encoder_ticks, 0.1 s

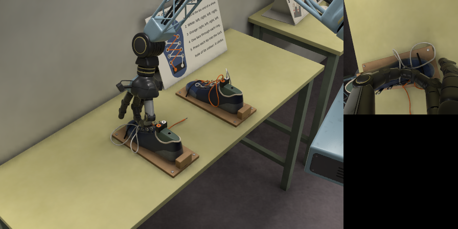R joints 21 66 23 87 0 37 22, 768 32 87, -7 37 -93, 85 -47 -26, 0, tips 0 -12 159, 30 102 172, 0 7 161, -30 103 172. Torso joints 694. Base. Camera 60 969 1087, 41 -66 -63, -86 -52 -2
2288,2798,2310,3038,2043,2471,2297,0,0,-12,159,30,102,172,0,7,161,-30,103,172,694,0,0,2048

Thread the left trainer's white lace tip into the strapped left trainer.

2292,2797,2310,3043,2042,2467,2294,0,0,-3,153,30,101,173,0,-7,152,-30,101,174,694,0,0,2048
